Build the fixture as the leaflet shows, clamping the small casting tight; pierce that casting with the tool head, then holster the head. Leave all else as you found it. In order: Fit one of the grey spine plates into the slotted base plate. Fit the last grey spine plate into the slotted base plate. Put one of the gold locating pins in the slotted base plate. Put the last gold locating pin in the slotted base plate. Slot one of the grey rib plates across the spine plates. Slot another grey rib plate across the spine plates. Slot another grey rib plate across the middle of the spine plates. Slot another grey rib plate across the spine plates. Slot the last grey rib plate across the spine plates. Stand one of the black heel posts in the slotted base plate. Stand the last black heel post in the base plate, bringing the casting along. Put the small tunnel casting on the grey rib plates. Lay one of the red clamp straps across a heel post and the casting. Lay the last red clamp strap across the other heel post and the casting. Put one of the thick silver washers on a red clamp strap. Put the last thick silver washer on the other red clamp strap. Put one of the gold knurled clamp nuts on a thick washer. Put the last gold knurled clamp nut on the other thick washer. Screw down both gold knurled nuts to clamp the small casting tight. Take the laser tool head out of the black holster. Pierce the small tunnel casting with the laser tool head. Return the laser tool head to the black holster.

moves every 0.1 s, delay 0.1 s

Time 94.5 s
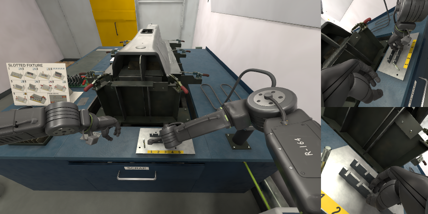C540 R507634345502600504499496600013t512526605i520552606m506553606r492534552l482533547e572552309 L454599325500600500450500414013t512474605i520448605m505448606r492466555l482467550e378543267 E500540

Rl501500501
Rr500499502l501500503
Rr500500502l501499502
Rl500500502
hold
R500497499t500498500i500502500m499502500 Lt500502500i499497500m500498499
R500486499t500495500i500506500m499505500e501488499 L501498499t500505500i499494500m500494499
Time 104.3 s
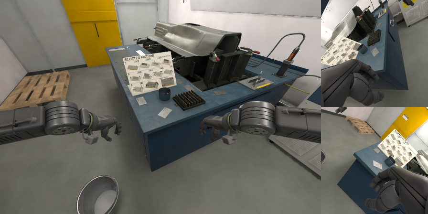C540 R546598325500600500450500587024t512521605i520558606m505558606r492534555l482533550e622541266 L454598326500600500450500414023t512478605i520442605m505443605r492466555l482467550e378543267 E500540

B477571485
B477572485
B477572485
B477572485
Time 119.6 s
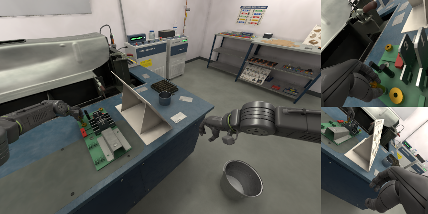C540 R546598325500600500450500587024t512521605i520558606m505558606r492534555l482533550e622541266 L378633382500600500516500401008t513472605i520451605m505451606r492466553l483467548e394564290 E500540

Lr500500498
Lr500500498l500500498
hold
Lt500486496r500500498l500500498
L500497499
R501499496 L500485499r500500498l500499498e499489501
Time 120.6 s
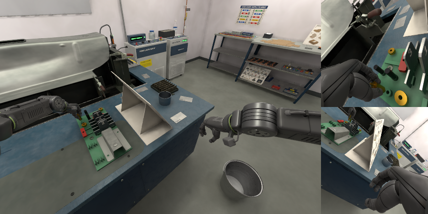C540 R546598323500600500451500587024t512521605i520558606m505558606r492534555l482533550e622541265 L378623382500600501516501401008t513472605i520451605m504451606r492466548l482466543e391556287 E500540

L515450488500504500500t500484494i499508497m500509496r499499499
L529462477500508500500t500482493m500510496l500499500
L541474468500511500500t500481493i498508497r499499500e480480470
L550485461500513500500m500511495r500499500
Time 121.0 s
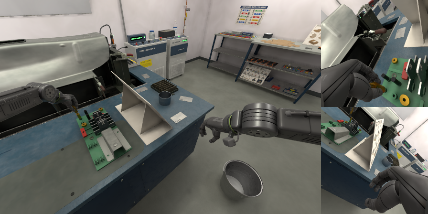C540 R546598323500600500451500587024t512521605i520558606m505558606r492534555l482533550e622541265 L384608377500600501510501401007t512471605i520452605m504450606r491465547l482465543e385548279 E500540

L554490458499514500500t501482493i498509497
L555493457499514499500
L555493457499515499500
L555494457499515499500
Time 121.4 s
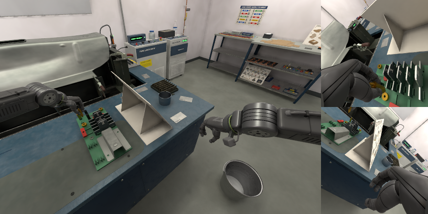C540 R546598323500600500451500587024t512521605i520558606m505558606r492534555l482533550e622541265 L400604366499600501497501400007t512471605i520452605m504450606r492464547l482465543e380546271 E500540

L556493457499515499500
L555494457499515499500
L555493458499515499500e497498491
L555493458499515500500
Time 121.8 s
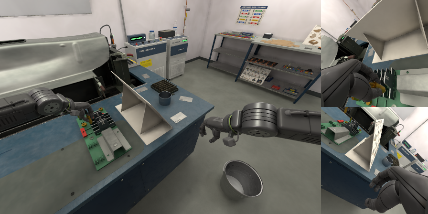C540 R546598323500600500451500587024t512521605i520558606m505558606r492534555l482533550e622541265 L421602350499600501478501403007t512471605i520452605m504450606r492464547l482465543e376547263 E500540

L555494457499514500500
L555494457499514500500
L554493458499514499500
L553494459499514499500
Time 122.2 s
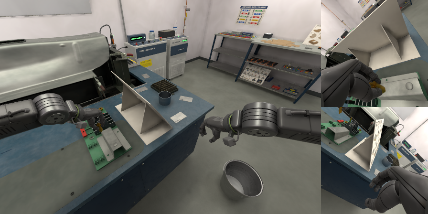C540 R546598323500600500451500587024t512521605i520558606m505558606r492534555l482533550e622541265 L439599336499600501462501408007t512471605i520452605m504450606r492464547l482465543e376545263 E500540

L548495463499513499500e505491512
L533496474499510499500e505492510
L517498486
L506499494
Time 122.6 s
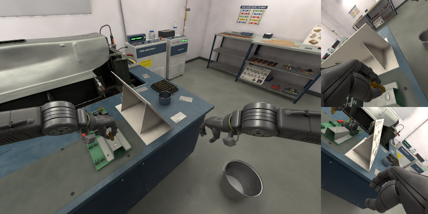C540 R546598323500600500451500587024t512521605i520558606m505558606r492534555l482533550e622541265 L452598325499600501451501413007t512471605i520452605m504450606r492464547l482465543e377544266 E500540

hold
L500500498500500500500
L500500499
hold
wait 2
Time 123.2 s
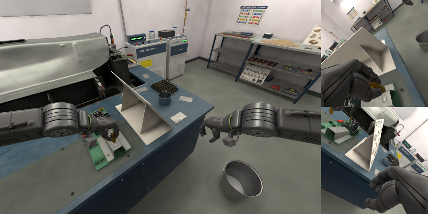C540 R546598323500600500451500587024t512521605i520558606m505558606r492534555l482533550e622541265 L454598324500600500449500414007t512471605i520452605m504450606r492464547l482465543e378543266 E500540

L500499499 B500501501
B499505510
B497512526
R498499498 B495520543
B494527556
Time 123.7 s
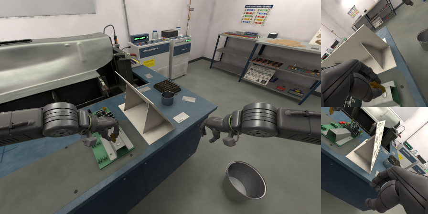C540 R546599323499600500451500587024t512521605i520558606m505558606r492534555l482533550e618541267 L453598324499600500449500414007t512471605i520452605m504450606r492464547l482465543e374543263 E500540

B493530562
B492530562
B493526555
B495520542
